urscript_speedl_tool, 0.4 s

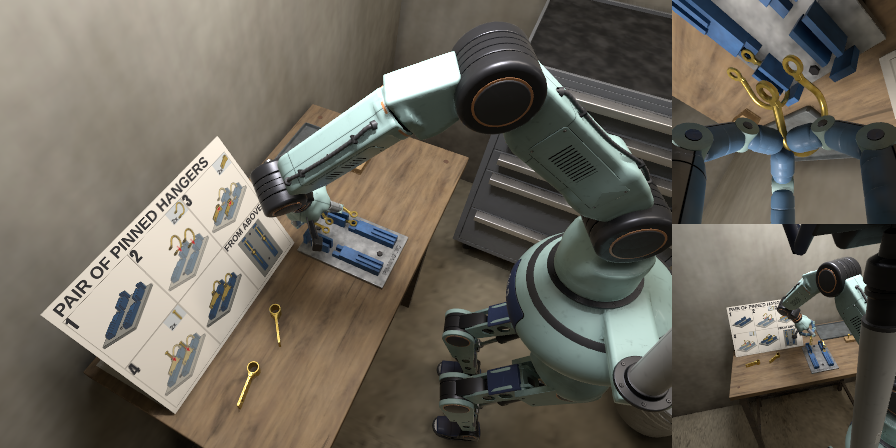R -32 745 603, 22 82 52, -95 7 29, 4, tips 0 -10 132, 10 6 132, -9 4 131. Base. Camera 861, 0 80 60, 100 -1 0

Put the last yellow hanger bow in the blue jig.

speedl(in_tool([0.062, -0.027, 0.001, 0.07, -0.10, -0.71]), a=5)
rq_move(255)
set_thumb([0.000, 0.000, 0.000])
set_index([0.000, 0.000, 0.000])
set_middle([0.000, 0.000, 0.000])
set_base([0.000, 0.000, 0.000])
